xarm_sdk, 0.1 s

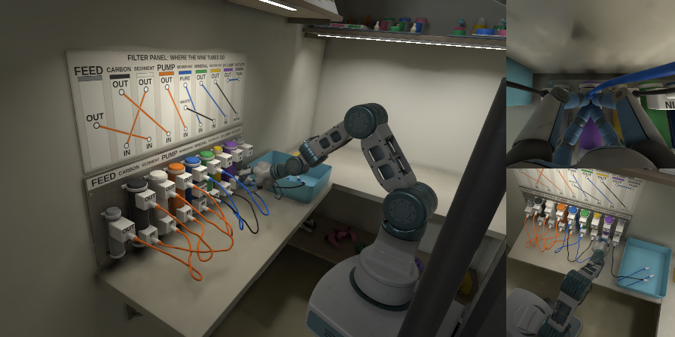R 683 -76 941, 82 24 -52, 15 78 61, 3, tips 0 -15 155, 15 0 156, 0 7 152, -9 0 152. Base. Camera -102 664 1472, 64 -65 -40, -68 -73 8
arm.set_servo_cartesian([683.1, -75.8, 941.2, 130.5, 37.2, 133.5])
arm.set_gripper_position(18)
arm.move_thumb(0.0, -15.0, 155.1)
arm.move_index(15.4, 0.0, 156.0)
arm.move_middle(0.0, 7.4, 151.9)
arm.move_ring(-8.5, 0.0, 152.4)
base.move(0.0, 0.0, 0.0)

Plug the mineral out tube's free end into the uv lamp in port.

arm.set_servo_cartesian([692.5, -69.9, 941.4, 129.3, 37.9, 133.1])
arm.set_gripper_position(0)
arm.move_thumb(0.0, 17.4, 130.4)
arm.move_index(-30.6, 0.0, 112.7)
arm.move_middle(0.0, -29.1, 116.1)
arm.move_ring(29.2, 0.0, 115.6)
base.move(-0.1, 0.0, 0.0)
